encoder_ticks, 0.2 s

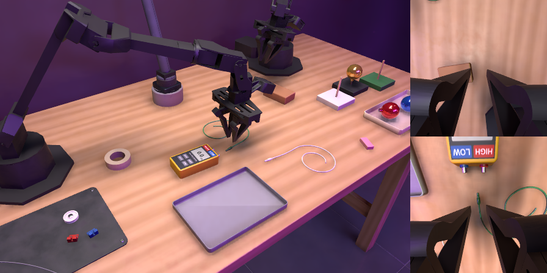R joints 60 37 69 -1 74 -22, 323 -27 44, 1 -1 -100, -99 14 -1, 23. L joints 53 -29 139 11 60 129, 168 269 119, -3 -25 -97, -99 16 -2, 24. Camera 805 -542 564, -60 53 -60, 66 75 0
2725,2472,2831,2041,2895,1796,23,2651,1716,3631,2178,2728,3513,24

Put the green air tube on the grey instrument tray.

2725,2480,2848,2040,2871,1777,23,2651,1716,3631,2178,2728,3512,24
